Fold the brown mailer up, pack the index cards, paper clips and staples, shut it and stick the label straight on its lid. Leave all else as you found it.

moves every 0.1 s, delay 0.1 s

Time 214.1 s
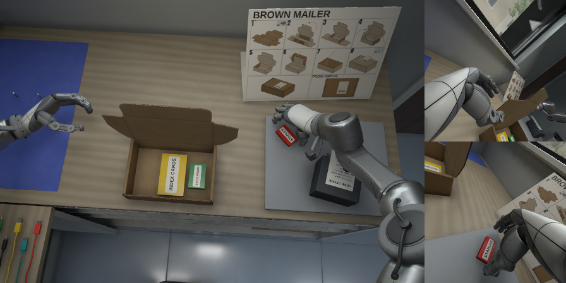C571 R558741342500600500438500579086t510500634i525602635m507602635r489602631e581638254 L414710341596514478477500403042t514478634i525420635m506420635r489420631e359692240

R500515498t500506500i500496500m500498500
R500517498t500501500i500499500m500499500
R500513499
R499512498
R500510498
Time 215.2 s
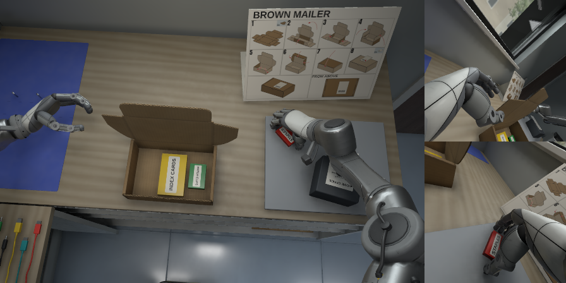C571 R558751342500600500438500579081t511502634i525599635m507599635r489600631e578648254 L414710341596514478477500403042t514478634i525420635m506420635r489420631e359692240

Rt502510500i500490500m500489500r500490500
Rt502511500i500489500m500488500r500489500
Rt502510500i500495500m500490500r500490500
Rt500499500i500499500m500501500r500495500
Rt500508500i500496500m499500500r500499500
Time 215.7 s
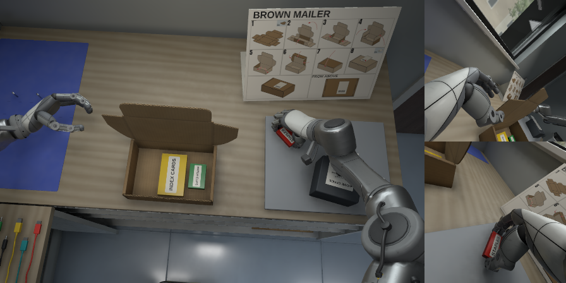C571 R558751342500600500438500579061t512510634i525588635m507588635r489587632e578648254 L414710341596514478477500403042t514478634i525420635m506420635r489420631e359692240

Rt501518498i499492499m500498499r500499500
Rt502524497i499489499m500495499r500498500
R500499498t501521497i499488499m500494499
R500496498t501522497i499486498m500491499
R500490499t501522497
R500476499t501522497m500492499
R500464498t501523497
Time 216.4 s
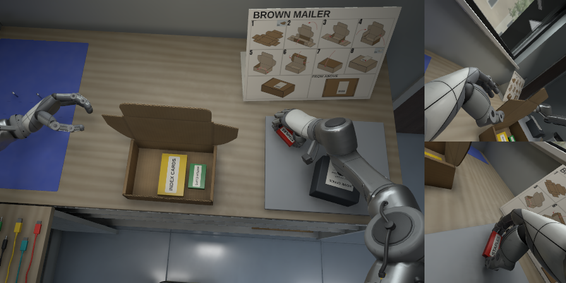C571 R558749342500600500438500579059t512513634i525587635m507588635r489588632e579646254 L414710341596514478477500403042t514478634i525420635m506420635r489420631e359692240

R499458497t501523497i499487499
R497458495500501500500t501523497
R490462486500503500500t501523497
R482468475499505501500t501523497
R474480465499507501500t501523497
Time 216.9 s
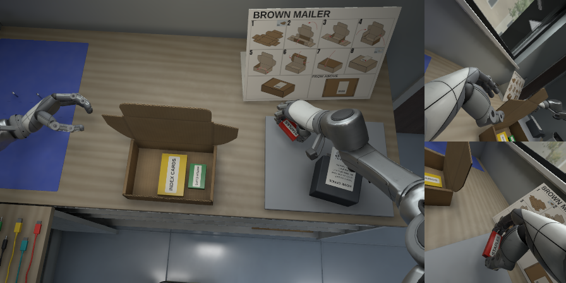C571 R555728338500600501441500581059t512513634i525587635m507588635r489588632e585626251 L414710341596514477477500403042t514478634i525420635m506420635r489420631e359692240

R468491459499508500500t501523497
R465497456500508500500t501523497
R464499456500509500500t501523497
R462500457499509500500t501523497
R459500462499509501500t501523497
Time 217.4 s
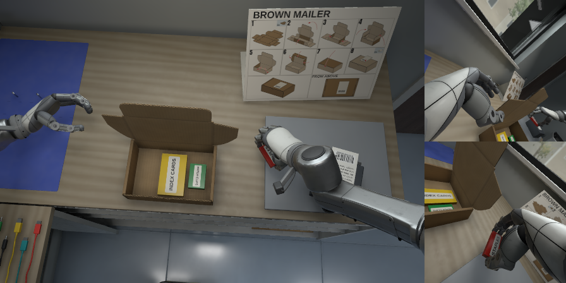C571 R537724317501600501455500589059t512513634i525587635m507588635r489588632e593618243 L414710341596514477477500403042t514478634i525420635m506420635r489420631e359692240

R454500469499510501500t501523497
R450500477500510500500t501523497e479506522
R446499487500510500500t501523497
R445499495500510500500t501523497
R445500501499509500500t500523497e455507534
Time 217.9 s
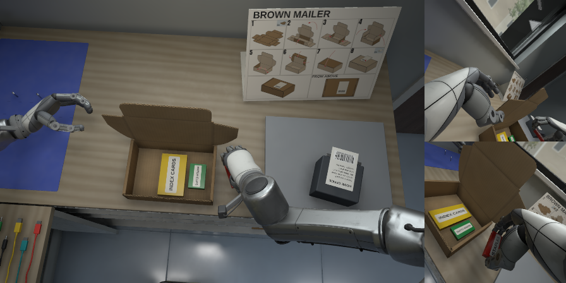C571 R511724305500600500473500596059t512513634i525587635m507588635r489588632e587621250 L414710341596514478477500403042t514478634i525420635m506420635r489420631e359692240

R445499505500509500500t500523497e450506533
R444498507500509499500t500523497e447506531
R444498507500509499500t500523497e446508527
R445498507501509500500t500523497e444507523
R446500506501509500500t500523497e445510520
